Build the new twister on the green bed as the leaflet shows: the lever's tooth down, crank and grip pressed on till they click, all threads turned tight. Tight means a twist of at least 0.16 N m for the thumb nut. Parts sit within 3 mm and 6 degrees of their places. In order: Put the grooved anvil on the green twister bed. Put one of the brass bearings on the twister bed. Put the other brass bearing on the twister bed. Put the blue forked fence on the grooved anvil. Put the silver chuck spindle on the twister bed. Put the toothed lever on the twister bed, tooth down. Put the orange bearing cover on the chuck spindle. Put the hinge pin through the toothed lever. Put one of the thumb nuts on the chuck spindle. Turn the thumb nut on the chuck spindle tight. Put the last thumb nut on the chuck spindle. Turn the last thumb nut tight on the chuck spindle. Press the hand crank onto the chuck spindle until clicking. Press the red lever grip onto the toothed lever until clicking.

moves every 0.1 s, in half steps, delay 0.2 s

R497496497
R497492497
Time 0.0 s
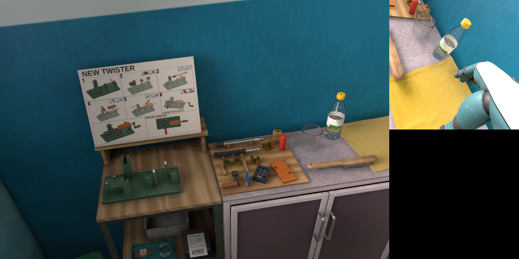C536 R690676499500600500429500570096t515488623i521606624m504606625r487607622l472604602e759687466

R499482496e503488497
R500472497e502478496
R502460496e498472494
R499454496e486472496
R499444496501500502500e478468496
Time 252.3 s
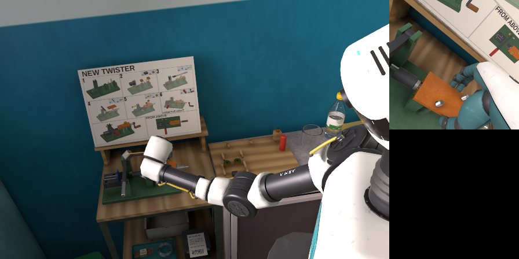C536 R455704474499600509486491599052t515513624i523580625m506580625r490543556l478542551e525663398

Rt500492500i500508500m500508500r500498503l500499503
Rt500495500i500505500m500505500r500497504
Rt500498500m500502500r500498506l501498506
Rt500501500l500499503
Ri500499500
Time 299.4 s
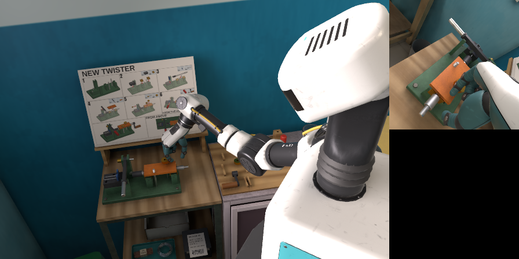C536 R470700480500600501408500460017t515522624i516564624m506543574r490540566l479539560e537656429

R477496489i498510501
R473496494i498512501
R476496500i497512501
R483494505i497512501
hold
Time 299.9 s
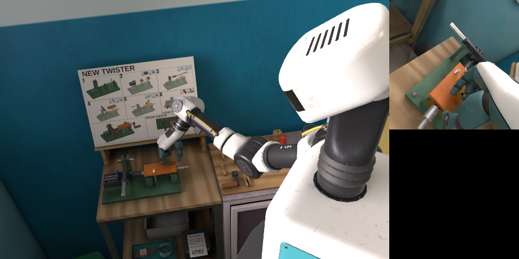C536 R466700477500600500408500460019t515522624i516568625m506544574r490540566l479539560e534656427

hold
R504496499i500497500
Ri501494500
Ri501493500
R502496496i501491499
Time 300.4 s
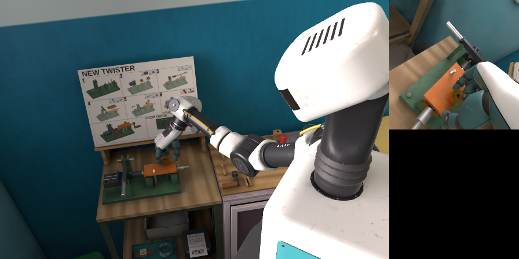C536 R464700478500600500408500460024t515522624i514578626m506544574r490540566l479539560e533655427

R503496495i501491499
R505496496i501491499
Ri501491499
Ri501490499
hold
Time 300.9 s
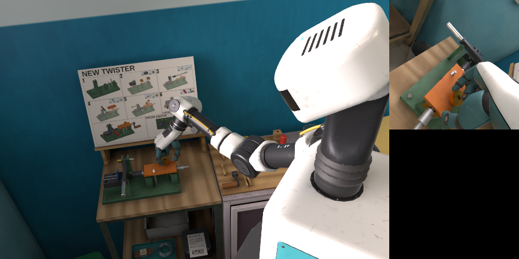C536 R464700478500600500408500460023t515522624i515575626m506543574r490540566l479539560e533655427

Ri501490499
R501496504
R496496511i500490498
R493496519i500490498
R496496525
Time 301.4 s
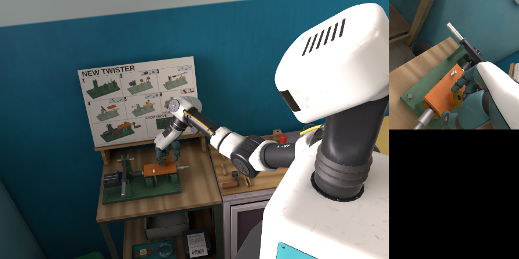C536 R464700478500600500408500460022t515522624i516573626m506543574r490540566l479539560e533655427

R502496530
R512496529
R523496523
R529496515i501488498
R531498505i502487498
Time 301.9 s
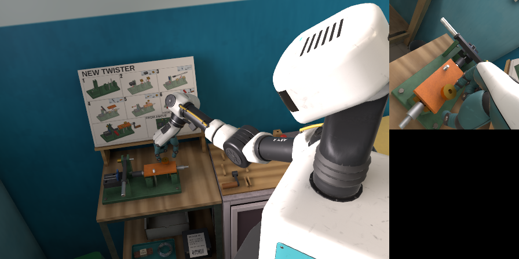C536 R462700484500600500408500460022t515522624i514574626m506544574r490540566l479539560e528648430

R532498493
R525498483
R521498479i500499499
R513496478i499507501
R509496476i499509502
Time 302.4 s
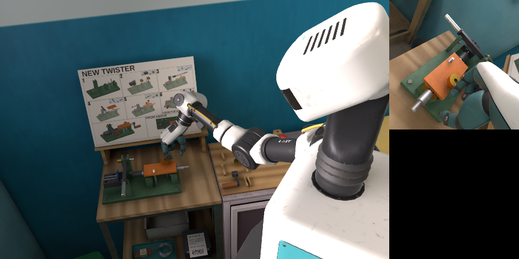C536 R469700484500600500408500460016t515522624i516562624m506543574r490540566l479539560e534651431

R502498475i499508502
R495498473i499508501
R486498475i499508501
R479498479i499509501
R474498488i499509501
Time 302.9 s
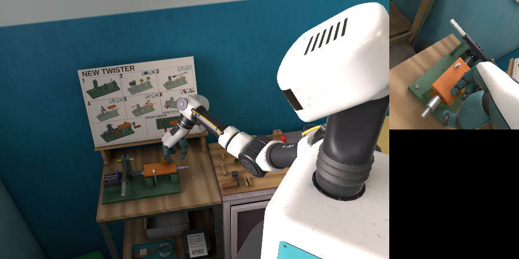C536 R470700479500600500408500460018t515522624i515567625m506544574r490540566l479539560e538657429

R472496498i499509500
R474496507i499508500
R478496514
R486496520i499502500
R494496521i499498500
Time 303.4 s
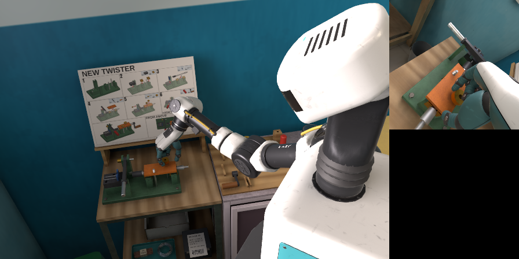C536 R464700479500600500408500460024t515522624i515578625m506544574r490540566l479539560e532654428

R502494520i499497500
R509494519i500495500
R516494515i500493500
R521496511i501492500
R527498506i501490500
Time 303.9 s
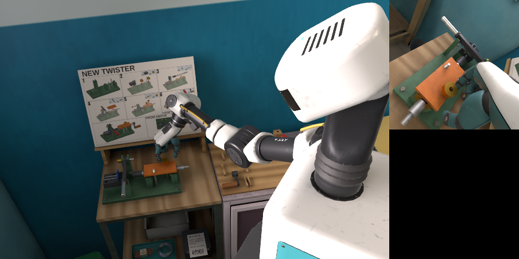C536 R463700484500600500408500460025t515522624i514580626m506544574r490540566l479539560e529648431

R530498498i502488499
R529498488i503486499m500500501
R527498476i503485498
R522500467i503489498
R512500465
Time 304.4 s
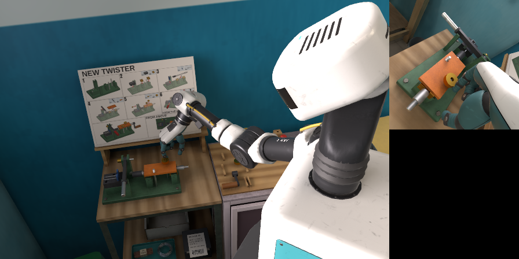C536 R468700486500600501408500461020t515522624i514570625m506543574r490540566l479539560e533650431

R499498472i499504501
R492498475i499507501
R487498479
R481498482i499507501
R478496487i498508501
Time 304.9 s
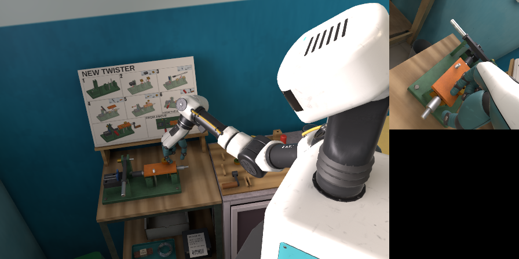C536 R469700479500600500408500460018t515522624i516566624m506543574r490540566l479539560e538657428

R473496494i498510501
R474496504i498509501
R475496514i497509501
R483496517i497507501
Ri498501500
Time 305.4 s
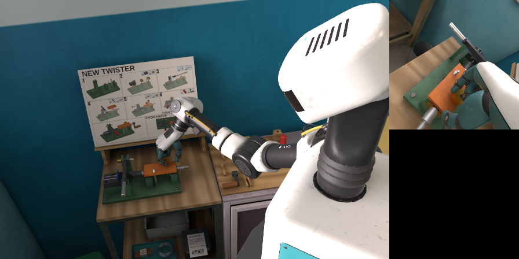C536 R464700478500600500408500460023t515522624i515576626m506543575r490540566l479539560e532654428

Ri499498500
R503494497i501495500
Ri501494500
Ri501493499
Ri501492499
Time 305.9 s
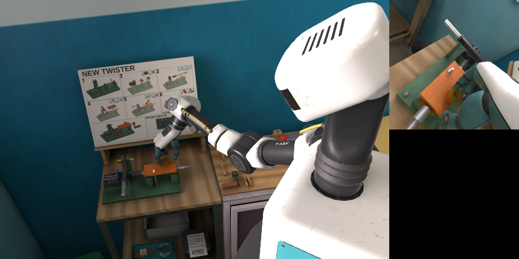C536 R463700480500600500408500460024t515522624i514578626m506543574r490540566l479539560e530652428

R501496502i501491499
R501494507i501491499
R501494510i501490499
R502494511i501490499
R505496512i501489498
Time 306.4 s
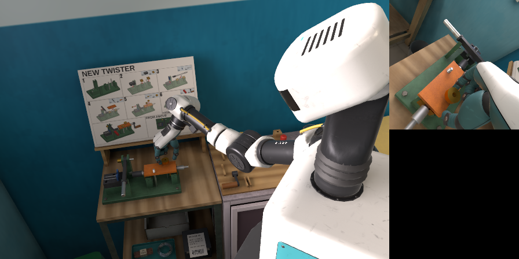C536 R462700481500600500408500460023t515522624i514576626m506543574r490540566l479539560e529650429

R509496513i501489498
R512494511i502488498
R514494509i502488498
R517496507i502488498
R520496504i502487498
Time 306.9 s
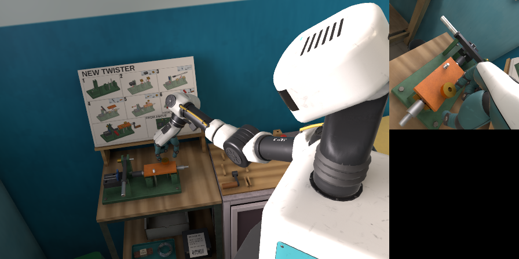C536 R462700484500600500408500460022t515522624i514575626m506543574r490540566l479539560e528648430

R520496501i502487498
R519496497
R516498494i502493499
R515498492i501498500
R513498491i500501500
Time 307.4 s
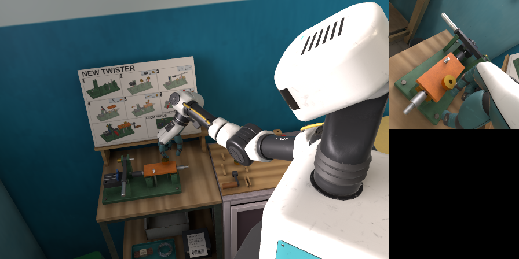C536 R466700486500600501408500461016t515522624i516563624m506543574r490540566l479539560e531648431

R513498491i500504501
R512498489i500505501
R512498489i500507501
R511498485i500507501
R510498484i500507501
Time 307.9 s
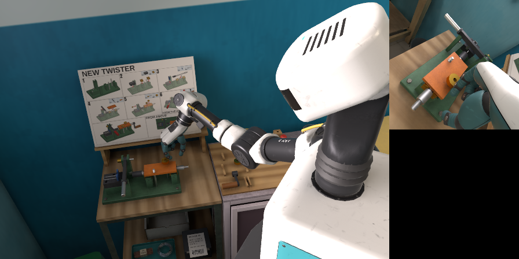C536 R469700485500600500408500461017t515522624i516565624m506543575r490540566l479539560e533651431

R505498482i500507501
R503498482i499507501
R500498482i499507501
R500498482i499508501
R497498481
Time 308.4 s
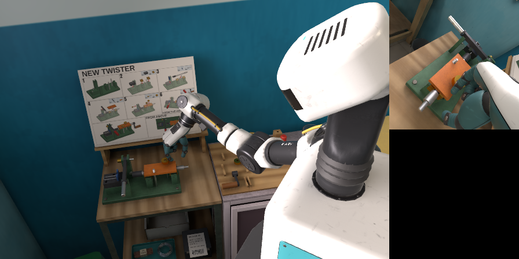C536 R471700483500600500408500461019t515522624i516569625m506543575r490540566l479539560e537654430

R494498481i499508501
R491498484i499508501
R491498484
R488498486i499508501
R487496488
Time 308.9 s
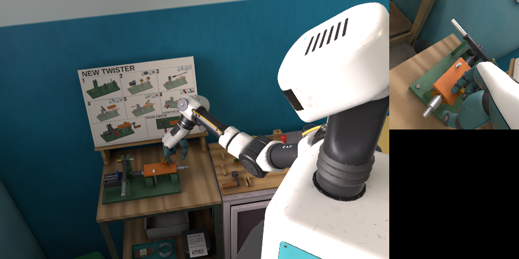C536 R471700479500600500408500460020t515522624i515571626m506543575r490540566l479539560e538657429

R485496492i499507500
R485496492i499505500
R485494495
R485494498i499502500
R486494502i499501499
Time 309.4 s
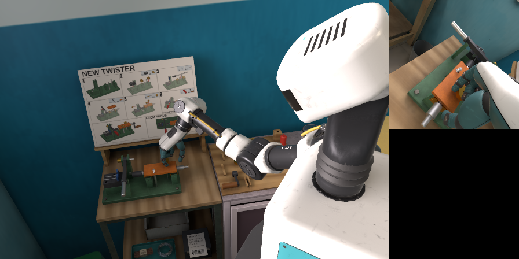C536 R467701477500600500408500460023t515522624i515576626m506543575r490540566l479539560e536657427

R489496502i499498499
R490496501i499497499
R490494504i499496500
R492496507i500496500
R492496509i500495500
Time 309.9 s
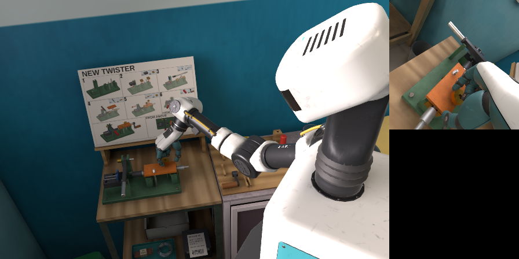C536 R464701478500600500408500460023t515522624i515576625m506543575r490540566l479539560e533655427

R492496509
R496496511i500494499
R501496513i500493499
R502496514
R503494513i500492499
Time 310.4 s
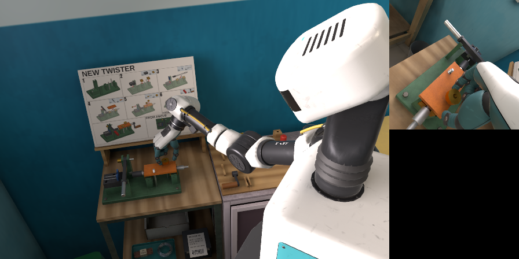C536 R462701480500600500408500460023t515522624i515575626m506543574r490540566l479539560e530652428

R506496510i500491499
R511496509
R512496511i501490499
R514496509i501489499
R515496505
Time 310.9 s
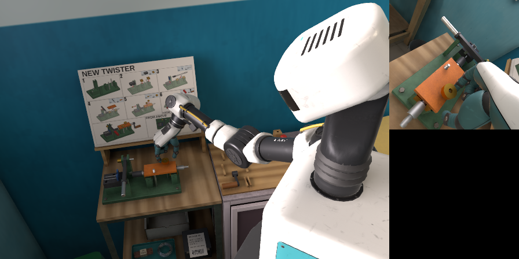C536 R462700483500600500408500460023t515522624i514576626m506543574r490540566l479539560e528648430

R517496501i502489498
R518498500
R518498500i502490498
R519498494
R517496493
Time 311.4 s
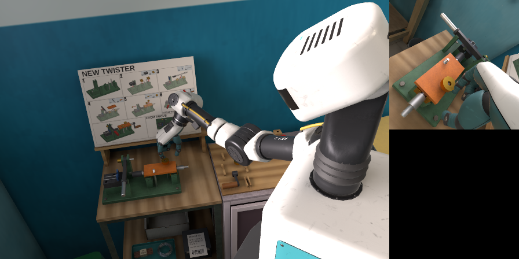C536 R465700486500600501408500461020t515522624i514570625m506543574r490540566l479539560e529647431

R515498490i501498500
R513498491i501501501
R512500489i500503501
R511498488i500505501
R509498486i500506501
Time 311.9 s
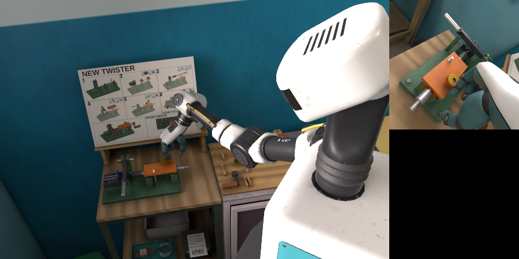C536 R468700485500600500408500461017t515522624i516564624m506543574r490540566l479539560e533650431

R511498485i500507501
R507498483i499507501
R503498482i499507501
R500496482i499507501
R500498482i499508501
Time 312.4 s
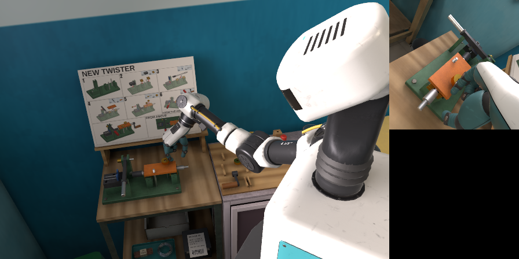C536 R471700483500600500408500461019t515522624i515568625m506543575r490540566l479539560e537654430

R497498481
R494498481i499508500
R493498483
R491496484i499509500
R488496486
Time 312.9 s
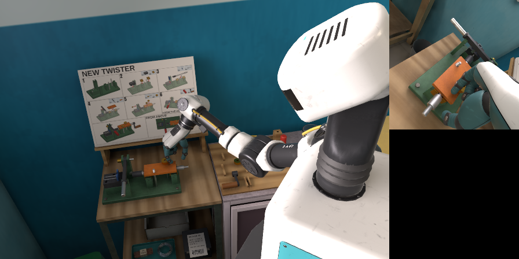C536 R471701480500600500408500460020t515522624i515570625m506543575r490540566l479539560e538657429

R485496489i499507501
R485496492
R486496493
R488496495
R487494498i499502500
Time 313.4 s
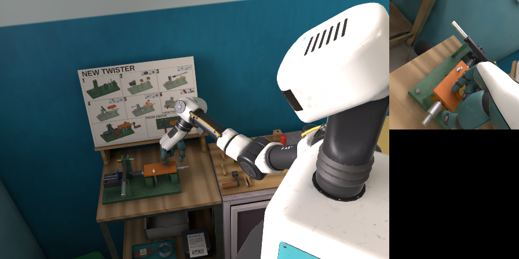C536 R468701477500600500408500460023t515522624i515575626m506543575r490540566l479539560e537658427

R486494499i499501500
R486494502i499500500
R487494503i499499500
R488494508
R489496509i499498500
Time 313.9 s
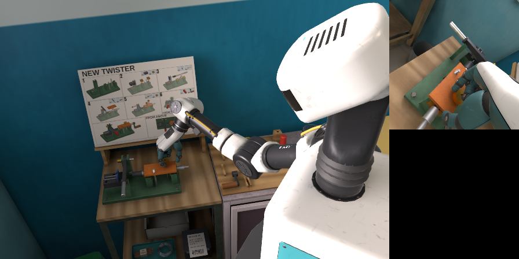C536 R465701477500600500408500460023t515522624i515575626m506543575r490540566l479539560e533656427

R491494511i499497500
R492494509
Ri500495499
Ri500494499
hold
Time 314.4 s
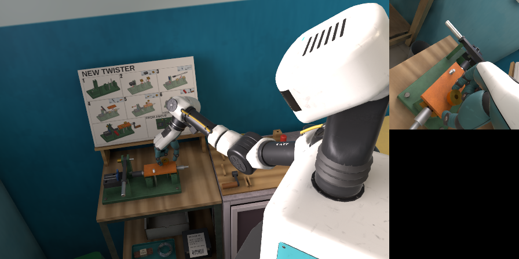C536 R463701479500600500408500460023t515522624i515576626m506543574r490540566l479539560e530652428

Ri500493499
hold
R500494500i500492498
R492494497i500491498
R490494495
hold
R500494497
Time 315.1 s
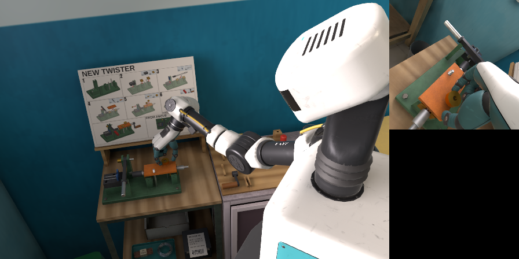C536 R461701479500600500408500460020t515522624i515571625m506543574r490540566l479539560e529652428

hold
Ri500496500
Ri501497500
R499494498
R497494500498500501500
Ri500498500
hold
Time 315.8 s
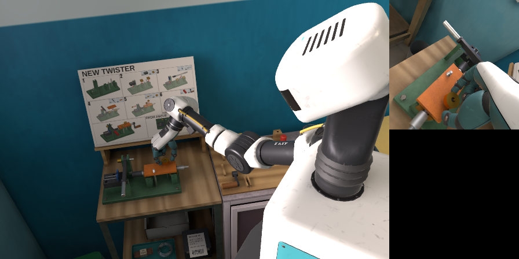C536 R460700479500600500408500460020t515522624i516569625m506543574r490540566l479539560e528651428

Ri500500501
hold
Ri499501500
Ri499502499
hold
R499498496i500502500
hold
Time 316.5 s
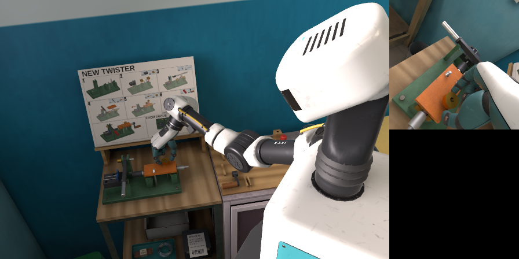C536 R460700479500600499408499460020t515522624i515571625m506543575r490540566l479539560e528651428

R499496496
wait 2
Rt500505500i500495500
hold
Ri500495500
Rt500504500i500495500
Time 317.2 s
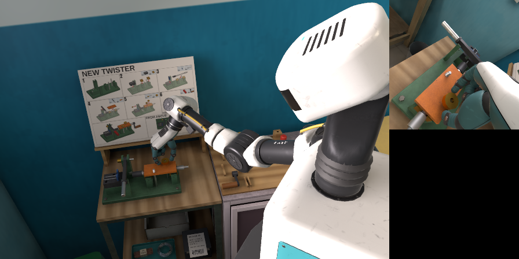C536 R460700479500600499408499460018t515524624i515570625m506543574r490540566l479539560e528650428

Rt500499500i500495500
Rt501505499i501493498m500500499
Rt502517495i503483494m500500497r500500498l500500498
Rt503529490i504473489r500500497
Rt503530489i505472488m500500497l501500497
Rt503530489m500500497r500500497
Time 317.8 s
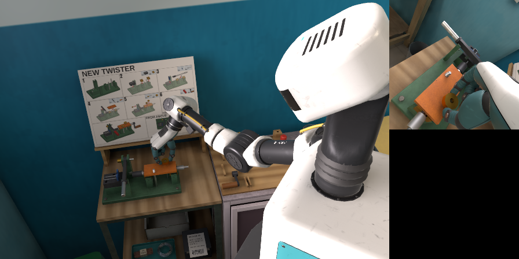C536 R460700479500600499408499460011t515527624i515564625m506544572r490540564l479539558e528650428

Ri506472488m500500497r500500497l501501497
Rm500500497
Rm500500497r500500497l500500498
Rm500500497l500500498
R500496497500514500500t502529489m500500497r500501497l500500498
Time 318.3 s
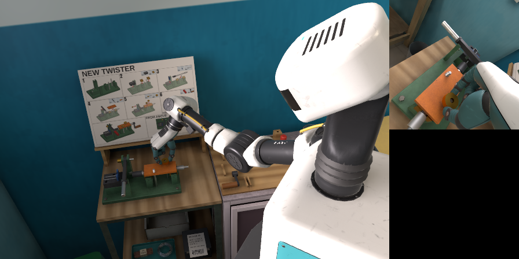C536 R460700479500600499408499460011t515528624i515565625m506544568r490540560l479540555e528650428

R500496497500534500500
R502494496500550500500m500501497l500501498
R500494497502556499500
R502496499502558499500t506529489r499501499
R502496499500558500500
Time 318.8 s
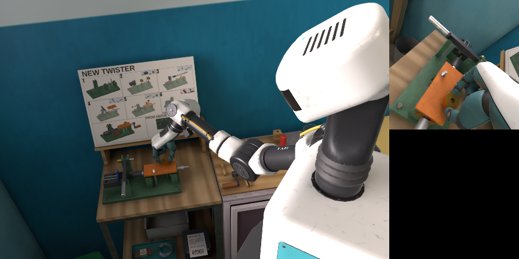C536 R460700479500600499401500488011t511529624i515564625m506545563r490541557l479541552e533659424

R502496499501558502500
R502494499500558500500t509529489r500502499l500501500
R500494497502558499500
R502496499502558499500t512529489i505473489
R503494497502550499500
